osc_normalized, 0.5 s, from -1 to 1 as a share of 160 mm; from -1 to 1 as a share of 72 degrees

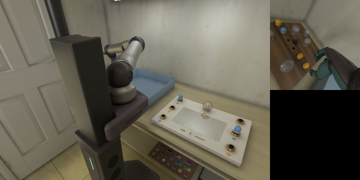R 516 559 122, -1 -1 -100, 90 43 -1, 35, tips 15 22 124, 24 72 125, 6 72 125, -10 40 66, -21 39 59. Base. Camera -309 -426 606, 64 59 -49, 65 -75 -5

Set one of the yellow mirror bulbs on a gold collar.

[0.039, 0.286, -0.241, 0.003, 0.001, 0.146, 0.27, 0.000, 0.000, 0.000, 0.000, 0.000, 0.000, 0.000, 0.000, 0.000, 0.000, 0.000, 0.000, 0.000, 0.000, 0.000, 0.000, 0.000, 0.000]
